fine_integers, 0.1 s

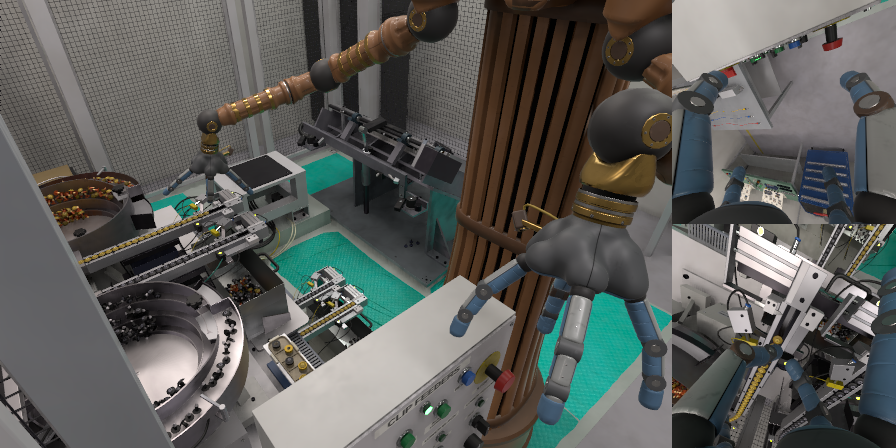R 562 -820 408, 18 -11 -98, 42 91 -2, 13, tips 0 -16 179, 146 0 157, 0 17 179, -146 0 158. L 672 412 762, 39 10 -92, -85 -35 -40, 195, tips 0 110 179, 110 0 179, 0 -110 179, -110 0 179. Base. Camera 1075 503 1220, -52 -62 -58, -75 67 -5
56194,-81960,40825,6332,28669,-968,1320,0,-1626,17874,14622,1,15727,15,1654,17863,-14587,2,15751,67176,41221,76206,-23278,15727,-3924,19540,0,10977,17882,10981,2,17880,0,-10985,17878,-10983,1,17879,0,0,0

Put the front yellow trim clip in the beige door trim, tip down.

58014,-83334,38531,6355,28493,-681,1377,0,-1655,17914,14616,2,15733,-58,1730,17899,-14580,3,15759,67235,41260,76156,-23289,15734,-3909,19540,0,10979,17881,10987,2,17877,0,-10987,17877,-10987,1,17877,-5,0,-6
